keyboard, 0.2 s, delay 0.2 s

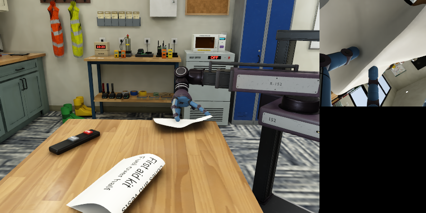R 92 360 913, -6 61 -79, 24 -76 -60, 95, tips 0 -34 146, 97 56 127, -18 12 148. Camera 1260, 0 31 95, 100 -1 0

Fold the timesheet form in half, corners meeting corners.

> x1 middle 1 -1 -2
